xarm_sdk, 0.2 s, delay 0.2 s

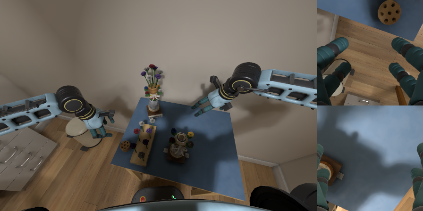R 442 -258 227, 27 7 -96, 22 -98 -1, 112, tips 18 -65 131, 19 65 131, -19 64 131, -19 -65 131. L 404 212 164, 6 -16 -99, -100 -1 -6, 51, tips 19 33 132, 19 -34 131, -19 -34 131, -19 34 131. Base. Camera 129 -6 650, 63 -5 -78, -7 -100 0
right.set_servo_cartesian([442.0, -258.1, 226.7, -179.5, -16.1, 12.5])
right.set_gripper_position(850)
right.move_thumb(18.1, -64.6, 131.4)
right.move_index(18.6, 64.6, 131.3)
right.move_middle(-18.6, 64.5, 131.2)
right.move_ring(-18.6, -64.9, 131.0)
left.set_servo_cartesian([403.8, 212.2, 163.7, -176.8, -9.1, -90.1])
left.set_gripper_position(388)
left.move_thumb(18.8, 33.4, 131.5)
left.move_index(18.6, -33.8, 131.4)
left.move_middle(-18.6, -33.8, 131.2)
left.move_ring(-18.6, 33.9, 131.3)
base.move(0.0, 0.0, 0.0)

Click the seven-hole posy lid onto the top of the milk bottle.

right.set_servo_cartesian([452.7, -270.4, 221.3, -180.2, -17.8, 15.2])
right.move_thumb(18.2, -64.6, 131.5)
right.move_index(18.6, 65.4, 131.3)
right.move_middle(-18.6, 65.2, 131.3)
right.move_ring(-18.6, -65.1, 131.1)
left.set_servo_cartesian([393.7, 198.7, 144.9, -176.7, -6.5, -109.8])
left.set_gripper_position(389)
left.move_thumb(18.8, 33.6, 131.5)
left.move_index(18.6, -33.6, 131.4)
left.move_middle(-18.6, -33.7, 131.3)
left.move_ring(-18.6, 33.8, 131.3)
base.move(-0.1, 0.0, 0.0)
